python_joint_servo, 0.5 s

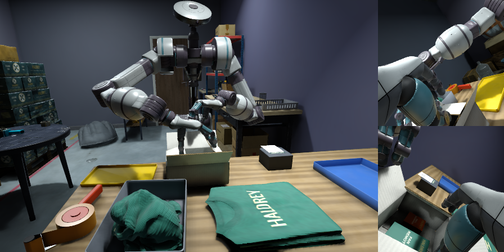R joints 63 43 -67 90 110 -57 -63, 649 -69 155, 0 27 -96, -1 96 27, 119, tips 21 -13 152, 30 129 154, 6 130 155. L joints 12 29 -30 134 36 -43 -5, 474 -51 222, 38 -49 -79, -49 62 -61, 37, tips 22 -29 153, 30 -86 155, 6 -86 154. Torso joints 561. Base. Camera 1473 -172 473, -96 8 -26, 9 100 -3
right.servo_j([1.106, 0.744, -1.165, 1.565, 1.924, -0.988, -1.103])
right.gripper.move(0.119)
right.move_thumb(0.021, -0.013, 0.152)
right.move_index(0.030, 0.129, 0.154)
right.move_middle(0.006, 0.130, 0.155)
left.servo_j([0.201, 0.506, -0.526, 2.337, 0.636, -0.749, -0.094])
left.gripper.move(0.037)
left.move_thumb(0.022, -0.029, 0.153)
left.move_index(0.030, -0.086, 0.155)
left.move_middle(0.006, -0.086, 0.154)
torso.move(0.561)
base.move(0.000, 0.000, 0.000)

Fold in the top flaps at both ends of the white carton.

right.servo_j([1.189, 0.687, -1.314, 1.559, 1.682, -1.003, -0.908])
right.move_thumb(0.022, -0.009, 0.153)
right.move_middle(0.006, 0.131, 0.155)
left.servo_j([0.131, 0.486, -0.572, 2.300, 0.578, -0.668, -0.138])
left.move_thumb(0.022, -0.030, 0.154)
left.move_middle(0.006, -0.087, 0.154)
